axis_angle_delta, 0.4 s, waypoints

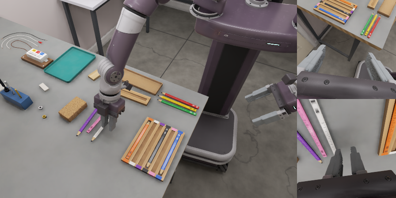R 536 -430 856, 27 -5 -96, 20 98 1, 22. L 387 39 946, 20 -70 -68, -98 -20 -8, 94. Camera 899 -180 1522, -61 -17 -78, -29 96 1

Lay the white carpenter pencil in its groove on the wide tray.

right position: 0.7 -4.1 -3.2; rotation: -0.79 -0.52 -0.32 0.4
left position: 0.0 0.0 0.0; rotation: -0.80 -0.45 -0.39 0.1
